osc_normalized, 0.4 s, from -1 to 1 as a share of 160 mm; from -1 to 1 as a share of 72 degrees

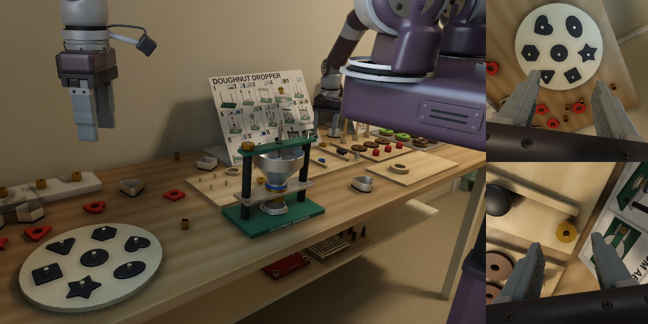R 501 -416 76, 0 0 -100, 92 38 0, 55. L 404 475 290, 0 0 -100, -65 76 0, 60. Base. Camera -170 740 480, 63 -68 -38, -72 -69 3

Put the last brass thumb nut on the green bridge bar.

[-0.002, 0.006, -0.098, 0.000, 0.000, 0.000, -0.04, -0.001, 0.002, -0.001, 0.000, 0.000, 0.000, -0.28, 0.000, 0.000, 0.000]
